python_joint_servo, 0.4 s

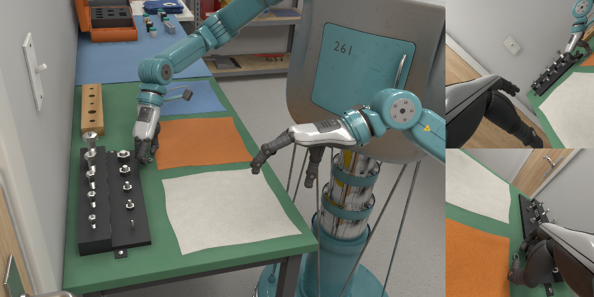R joints -8 50 -1 103 60 -49 -20, 397 -386 827, 0 0 -100, 90 43 0, 12, tips 17 28 107, 17 66 108, 6 43 74. L joints 23 27 -47 131 12 -61 24, 407 10 983, 32 -27 -91, -69 59 -42, 96, tips 15 12 123, 21 -106 124, 4 -106 125. Torso joints 363. Base. Camera 971 323 1430, -66 -54 -53, -65 76 4
right.servo_j([-0.140, 0.880, -0.019, 1.791, 1.054, -0.860, -0.350])
right.gripper.move(0.012)
right.move_thumb(0.017, 0.028, 0.107)
right.move_index(0.017, 0.066, 0.108)
right.move_middle(0.006, 0.043, 0.074)
left.servo_j([0.394, 0.465, -0.818, 2.284, 0.216, -1.065, 0.413])
left.gripper.move(0.096)
left.move_thumb(0.015, 0.012, 0.123)
left.move_index(0.021, -0.106, 0.124)
left.move_middle(0.004, -0.106, 0.125)
torso.move(0.363)
base.move(0.000, 0.000, 0.000)

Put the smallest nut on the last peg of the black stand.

right.servo_j([-0.134, 0.851, -0.022, 1.765, 1.045, -0.854, -0.379])
right.gripper.move(0.011)
right.move_thumb(0.017, 0.028, 0.106)
right.move_index(0.017, 0.065, 0.107)
left.servo_j([0.394, 0.465, -0.819, 2.283, 0.216, -1.064, 0.412])
